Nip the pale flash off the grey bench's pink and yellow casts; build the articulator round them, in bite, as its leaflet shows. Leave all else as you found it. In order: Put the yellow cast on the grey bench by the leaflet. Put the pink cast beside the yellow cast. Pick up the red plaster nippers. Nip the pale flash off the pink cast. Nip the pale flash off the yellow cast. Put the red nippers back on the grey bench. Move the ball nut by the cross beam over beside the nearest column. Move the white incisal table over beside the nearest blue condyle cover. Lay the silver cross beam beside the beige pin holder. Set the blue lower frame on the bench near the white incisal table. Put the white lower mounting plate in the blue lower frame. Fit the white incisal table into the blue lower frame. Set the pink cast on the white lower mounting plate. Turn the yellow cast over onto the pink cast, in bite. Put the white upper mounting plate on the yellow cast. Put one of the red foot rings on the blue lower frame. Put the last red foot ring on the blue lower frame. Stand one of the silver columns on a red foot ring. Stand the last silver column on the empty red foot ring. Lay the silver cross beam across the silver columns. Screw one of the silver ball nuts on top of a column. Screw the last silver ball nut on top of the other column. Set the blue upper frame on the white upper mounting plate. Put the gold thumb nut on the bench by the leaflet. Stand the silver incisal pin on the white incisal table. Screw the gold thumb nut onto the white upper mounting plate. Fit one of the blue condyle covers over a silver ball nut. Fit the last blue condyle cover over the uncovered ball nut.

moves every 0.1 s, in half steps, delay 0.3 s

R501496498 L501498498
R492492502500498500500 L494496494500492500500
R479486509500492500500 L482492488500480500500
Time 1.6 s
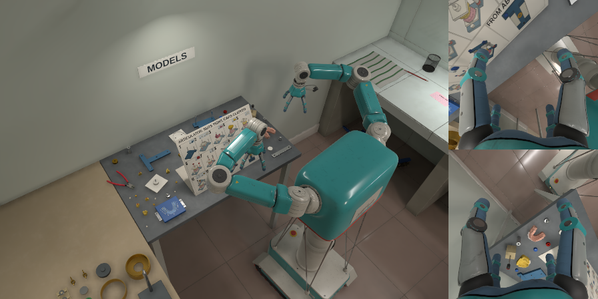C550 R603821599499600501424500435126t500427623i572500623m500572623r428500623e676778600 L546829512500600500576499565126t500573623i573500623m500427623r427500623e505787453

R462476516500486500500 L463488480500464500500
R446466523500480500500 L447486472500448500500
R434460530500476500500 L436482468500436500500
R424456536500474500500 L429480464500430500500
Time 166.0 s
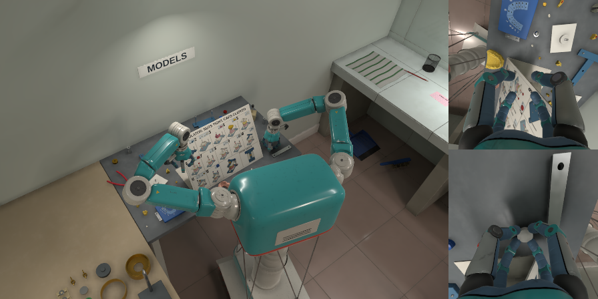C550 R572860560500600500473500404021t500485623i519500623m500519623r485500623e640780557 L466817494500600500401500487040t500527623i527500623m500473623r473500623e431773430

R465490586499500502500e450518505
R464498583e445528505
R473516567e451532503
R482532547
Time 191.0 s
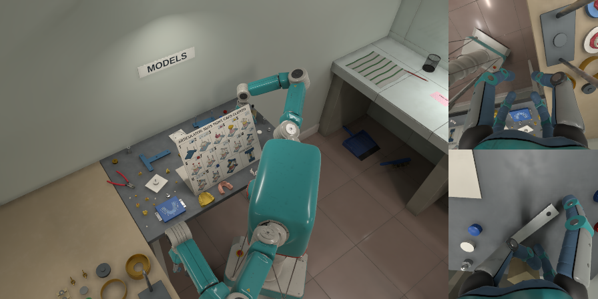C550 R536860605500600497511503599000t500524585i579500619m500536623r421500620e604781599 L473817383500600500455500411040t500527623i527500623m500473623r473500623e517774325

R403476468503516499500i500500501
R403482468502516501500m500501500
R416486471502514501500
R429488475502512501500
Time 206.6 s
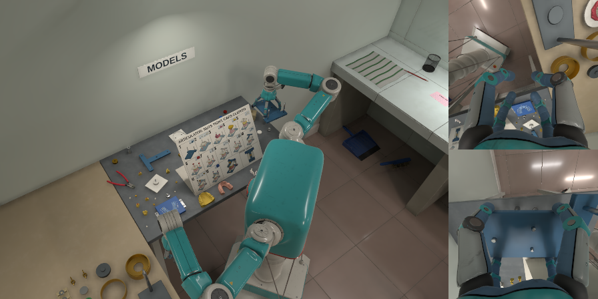C550 R569830603502600500474500403120t500435624i565500623m500568623r431500624e638782582 L465817395500600500445500416040t500527623i527500623m500473623r473500623e502774332

R464490499498492499500i447498494m502446498r550498501 L503498504 B500493480
R462490498497492501500i447498494m502446498r550498501 L501498503 B499493480
R460490499499492502500i447498494m502446498r550498501 L501498503 B498492480
R462490500500492500500i447498494m502446498r550498501 L504496502 B498491477
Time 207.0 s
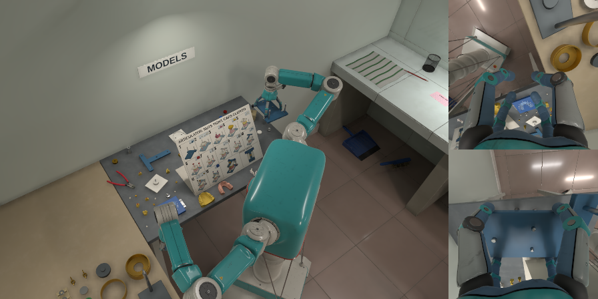C550 R570831603502600500474501403120t500435624i565500623m500568623r431500624e639780582 L461817403500600500439500420040t500527623i527500623m500473623r473500623e493773337

R464490499498492499500i447498494m502446498r550498501 L503496504500502500500 B499491476
R462490500498492499500i447498494m502446498r550498501 L502498505 B498490477
R454490500498492499500i447498494m502446498r550498501 L500500504 B498489477
R454490498500492500500i447498494m502446498r550498501 L503498499 B498488474
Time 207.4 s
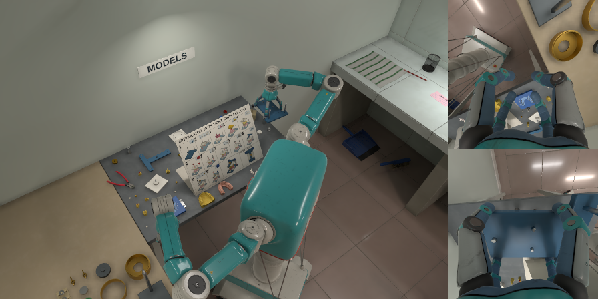C550 R570830603501600500474500403120t500435624i565500623m500568623r431500624e639779583 L458817411500600500434500425040t500527623i527500623m500473623r473500623e485773342

R460490499500492500500i447498494m502446498r550498501 L504496502 B498487476
R453490499500490500500i447498494m502446498r550498501 L503498504 B498486477
R453490499498490499500i447498494m502446498r550498501 L504498502 B498485476
R451490499498490499500i447498494m502446498r550498501 B497485477
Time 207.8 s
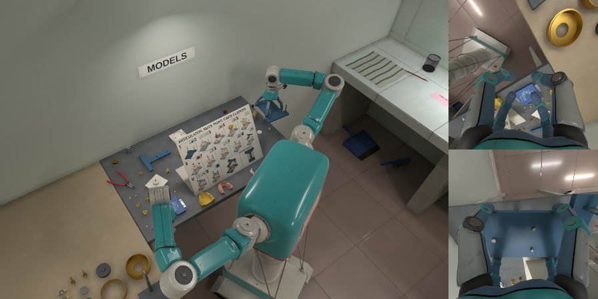C550 R571831603501600500473501404120t500435624i565500623m500568623r431500624e640777582 L454817421500600500428500431040t500527623i527500623m500473623r473500623e473773352

R451490499498490499500i447498494m502446498r550498501 L504498500 B497484476
R456490497500490500500i447498494m502446498r550498501 L506498501 B497483473
R462490500499490502500i447498494m502446498r550498501 L504498505 B497482475
R453490499497490501500i447498494m502446498r550498501 B497481476
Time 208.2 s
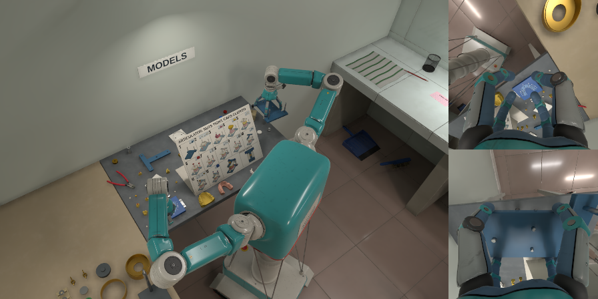C550 R570831603502600500473500404120t500435624i565500623m500569623r431500624e639776582 L452817429500600500424500435040t500527623i527500623m500473623r473500623e467773357

R451490499498490499500i447498494m502446498r550498501 L503498499 B497480476
R452490497498490499500i447498494m502446498r550498501e455490517 L505496498 B496479478
R454490498500490500500i447498494m502446498r550498501 L505496498 B496478477
R459486496500490500500i447498494m502446498r550498501 L505496498 B496477474
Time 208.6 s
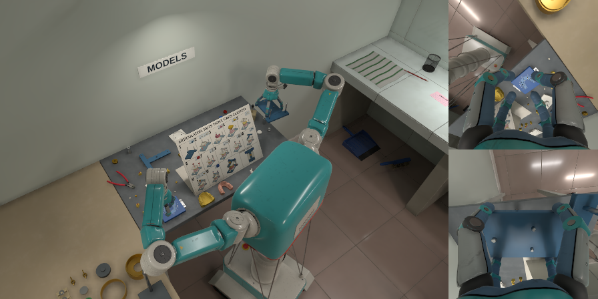C550 R571831603501600500473500404120t500435624i565500623m500568623r431500624e640775581 L450817440500600500419500442040t500527623i527500623m500473623r473500623e458773367

R463490501498492499500i447498494m502446498r550498501 L504498505 B496476477
R454492500498492499500i447498494m502446498r550498501 L504498502 B496475479
R456490497500492500500i447498494m502446498r550498501 L505498496 B496474478
R459488496500490500500i447498494m502446498r550498501 B496473480
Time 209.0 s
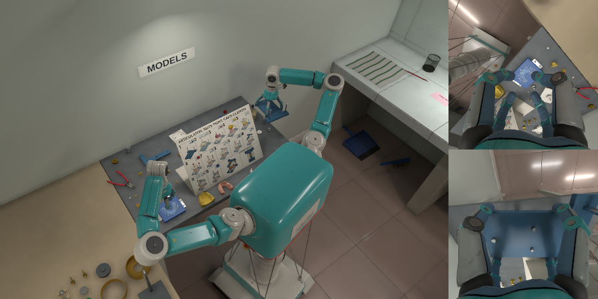C550 R571830603501600500473500404120t500435624i565500623m500568623r431500624e639774579 L449817448500600500415500448040t500527623i527500623m500473623r473500623e451773375

R460488499498490499500i447498494m502446498r550498501 L506496497500498500500 B496472480
R460490499498492499500i447498494m502446498r550498501 B496471481
R462490498500492500500i447498494m502446498r550498501 L504498497 B496470482
R465488497500492500500i447498494m502446498r550498501 L505498496 B496469482
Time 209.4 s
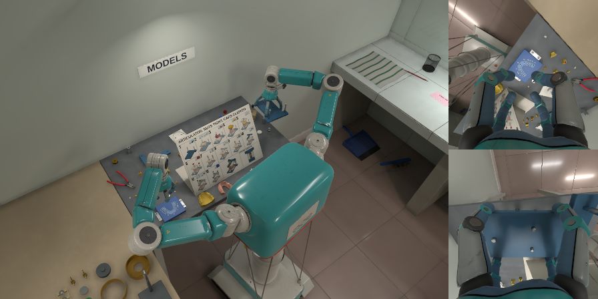C550 R570831603501600500473501404120t500435624i565500623m500568623r431500624e638774578 L449817457500600500412500453040t500527623i527500623m500473623r473500623e445773383

R468488496500492500500i447498494m502446498r550498501 L506496497 B496468482
R470490497498494499500i447498494m502446498r550498501 B496467483
R473490499498494499500i447498494m502446498r550498501 L504498497 B496467482
R474490497497494501500t500530501i447498494m502446498r550498501 L505498498 B496466483
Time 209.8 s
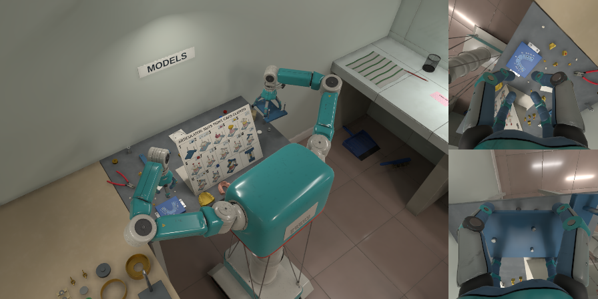C550 R569830604501600500474501403120t500435624i565500623m500568623r431500624e636774577 L449817463500600499410500457040t500527623i527500623m500473623r473500623e440773391

R477488497499494502500i447498494m502446498r550498501e478494504 B497465483
R477488497500494500500i446498494m502446498r550498501e478494504 L504496497 B497465485
R476490498498496499500i446498494m502446498r550498501e474500506 L503498495500498500500 B498464490
R470492497498494499500i446498494m502446498r550498501e469500506 L502498488 B498463490
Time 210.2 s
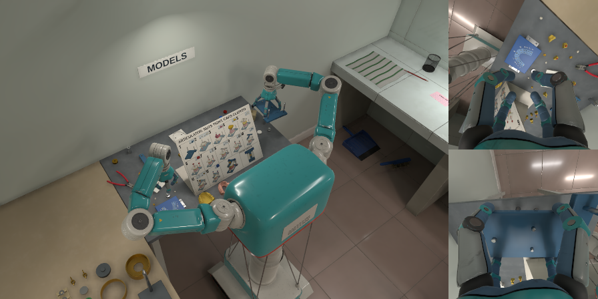C550 R569831603501600500474500403120t500435624i565500623m500568623r431500624e636774575 L450817468500600499408500461040t500527623i527500623m500473623r473500623e437773396

R478490499i447498494m502446498r550498501e478498504 L501498489500498500500 B498463493
R478488495500496500500i446498494m503446498r550498501e478498504 L503496490502498501500 B498462494
R487488495498496499500i446498494m503446498r550498501e485500503 B499462491
R493490496i446498494m503446498r550497501e493500501 L503496499 B499462491
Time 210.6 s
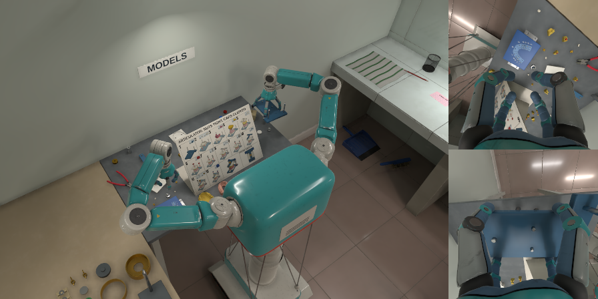C550 R568831604501600500475500403120t500435624i565500623m500568623r431500624e635774573 L450817471500600499407500464040t500527623i527500623m500473623r473500623e434773401

R498490499498498499500i447498494m503446498r550497501e493498501 L503496499 B500461497
R488490496i446498494m503446498r550497501e488498501 L501498489500498500500 B500461499
R488488498500498500500i446498494m503446498r550497501e487498502 L500498487
R487488495i446498494m503446498r550497501e487500502 L500498487500498500500
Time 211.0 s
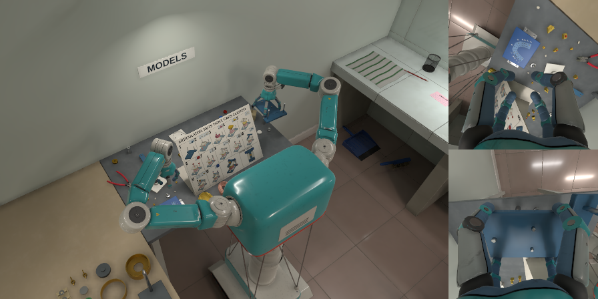C550 R568831603501600500475500403120t500435624i565500623m500568623r431500624e634774572 L451817473500600500406500465040t500527623i527500623m500473623r473500623e433773402

R495488497498498499500i446498494m503446498r550497501e493500501
Ri446498494m503446498r550497501e496500500
Ri446498494m503446498r550497501
R502490496i446498494m503446498r550497501 L502496496
